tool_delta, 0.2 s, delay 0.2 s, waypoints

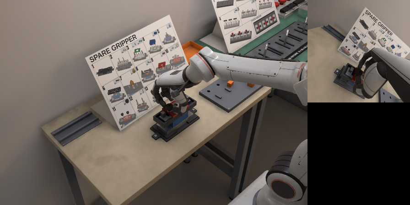R 24 848 903, 0 100 1, -66 -1 75, 16, tips 21 40 154, 29 91 157, 9 63 99, -14 59 88, -30 58 79. Base. Camera 942, -3 67 74, 100 4 0

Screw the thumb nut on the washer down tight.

R500500499500500500485t490511500i510489499m500500498r500501499l500500500 B500500500
